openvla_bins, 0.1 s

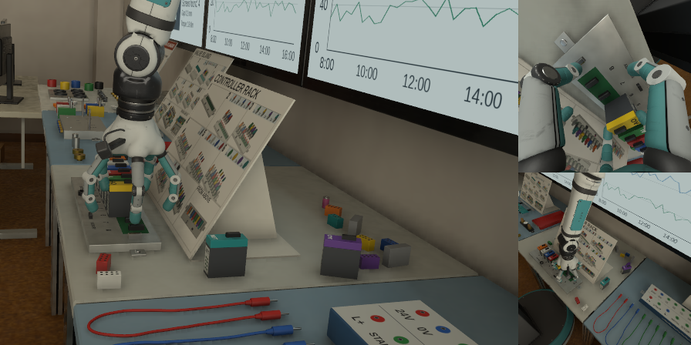R -222 44 1066, -14 92 36, -32 -39 86, 117, tips 0 -65 147, 62 -20 147, 34 58 146, -34 58 146, -62 -20 147. Base. Camera 1160, 9 -97 -24

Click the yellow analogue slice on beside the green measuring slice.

128 128 128 128 128 128 164 128 127 128 129 127 128 131 129 129 126 129 129 127 127 128 128 128 128
